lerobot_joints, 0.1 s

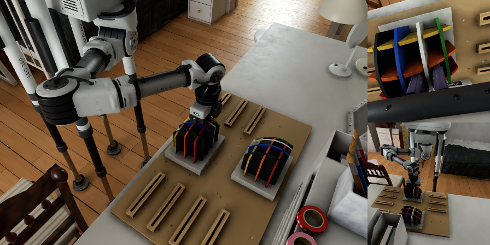R joints 75 98 -86 132 99 -88 -120, 591 -49 124, 0 0 -100, 4 100 0, 15. Torso joints 566. Base. Camera 828 -584 773, -34 59 -73, 86 51 1
{"j1.pos": 74.6, "j2.pos": 97.8, "j3.pos": -86.1, "j4.pos": 132.0, "j5.pos": 98.6, "j6.pos": -87.7, "j7.pos": -120.0, "grip.pos": 14, "t1.pos": 565.6, "forward.pos": 0.0, "left.pos": 0.0, "turn_left.pos": 0.0}

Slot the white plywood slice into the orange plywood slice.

{"j1.pos": 74.8, "j2.pos": 100.9, "j3.pos": -80.2, "j4.pos": 130.7, "j5.pos": 104.8, "j6.pos": -90.3, "j7.pos": -120.7, "grip.pos": 14, "t1.pos": 564.3, "forward.pos": -0.1, "left.pos": 0.1, "turn_left.pos": 0.0}
